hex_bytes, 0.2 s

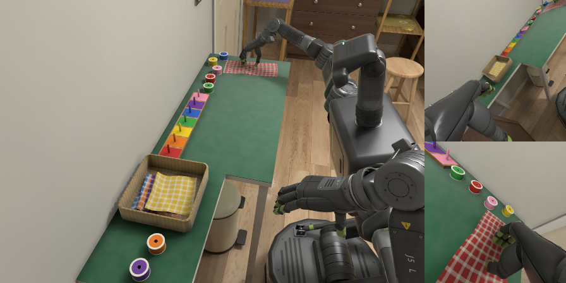R 191 750 1439, 0 100 0, -99 0 16, 40, tips 14 19 124, 21 74 125, 4 74 125, -13 75 122, -28 76 109. L 193 514 353, 0 100 0, 81 0 -59, 96, tips 15 12 123, 21 -106 124, 4 -106 125, -13 -107 122, -28 -104 102. Base. Camera 1598, 0 67 75, 100 1 0

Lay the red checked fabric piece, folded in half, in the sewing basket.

7FA7EF85D80080080094E8008008008008008008008008008008008008008008008028047FE800800800000800800800800800800800800800800800800800800800800800800
